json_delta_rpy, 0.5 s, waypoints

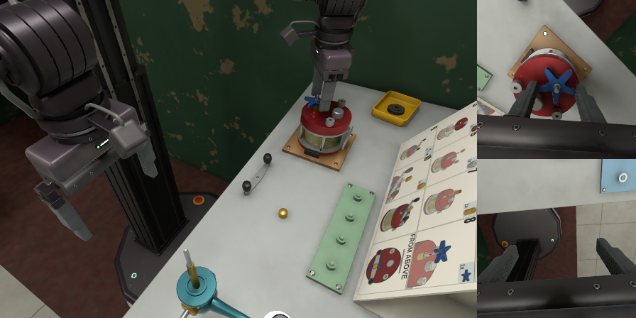R 209 -243 177, 0 0 -100, 0 -100 0, 110. L 343 199 125, 0 0 -100, -59 81 0, 53. Base. Camera 485 -369 489, -39 60 -70, 86 51 -3

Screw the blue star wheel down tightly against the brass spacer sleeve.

{"right": {"position": {"x": 0.2, "y": 0.2, "z": -0.1}, "rotation": {"roll": -0.1, "pitch": -0.1, "yaw": 0.0}}, "left": {"position": {"x": 1.7, "y": -5.2, "z": 0.4}, "rotation": {"roll": 0.0, "pitch": 0.0, "yaw": -53.3}, "grip": 0.62}, "base": {"forward": 0.0, "left": 0.1, "turn_left": 0.0}}
